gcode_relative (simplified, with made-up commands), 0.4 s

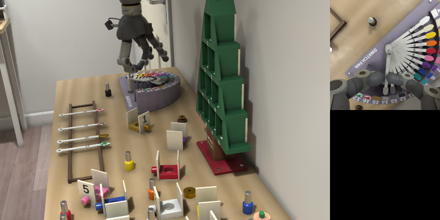R 772 40 93, 0 0 -100, 97 24 0, 5, tips 0 -15 158, 30 118 162, 0 13 160, -30 118 163. Camera -6 -944 513, 61 68 -41, 72 -69 -6

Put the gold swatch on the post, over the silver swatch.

G91 G1 X-75.8 Y-27.7 Z7.3 A0.1 B0.0 C11.1 S5.4
M100 (index) 0.0 2.1 -2.2
M100 (ring) 0.0 2.9 -2.6
